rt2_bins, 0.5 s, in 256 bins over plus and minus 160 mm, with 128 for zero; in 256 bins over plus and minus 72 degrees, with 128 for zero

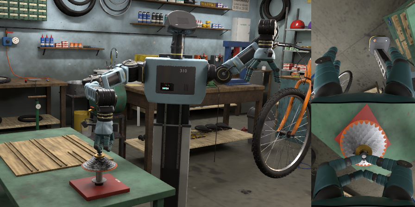R 587 -278 148, 0 -1 -100, -100 7 0, 7, tips 19 -10 109, 19 13 109, -19 6 108, -19 -6 108. L 352 369 444, 0 0 -100, 0 -100 0, 112, tips 19 66 131, 19 -66 131, -19 -66 131, -19 66 131. Base. Camera 1946 -56 595, -98 -2 -17, -3 100 4

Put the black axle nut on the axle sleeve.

0 138 118 128 128 127 29 255 128 128 128 128 128 128 128 128 128 128 128 128 128 128 128 128 128 128 0 128 128 128 128 128 128 128 128 128 128 128 128 128 128 128
